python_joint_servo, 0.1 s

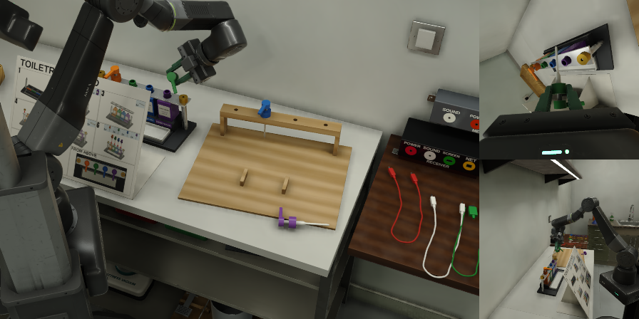R joints 60 48 64 40 93 -10, 403 -396 1063, 39 62 -68, -68 -30 -66, 28. Torso joints 533. Base. Camera -1065 -189 2095, 71 -19 -67, -25 -97 1
arm.servo_j([1.039, 0.843, 1.110, 0.707, 1.624, -0.170])
arm.gripper.move(0.028)
torso.move(0.533)
base.move(0.000, 0.000, 0.000)

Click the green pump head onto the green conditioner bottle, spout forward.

arm.servo_j([0.978, 0.818, 1.115, 0.763, 1.636, 0.190])
arm.gripper.move(0.027)
